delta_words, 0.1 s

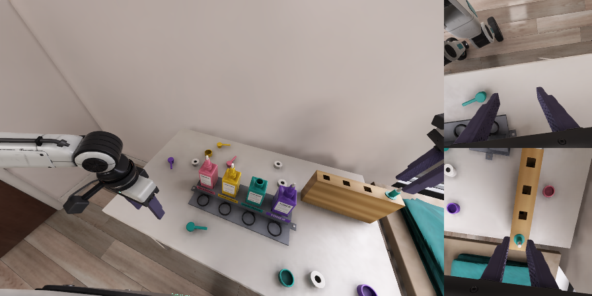R 517 361 224, -1 100 0, 37 0 93, 32. L -225 458 192, 0 100 0, -93 0 37, 72. Base. Camera 587, 0 70 71, 100 0 0

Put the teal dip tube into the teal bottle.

R right 11 down 5 tipaway 0 L right 0 B500500500
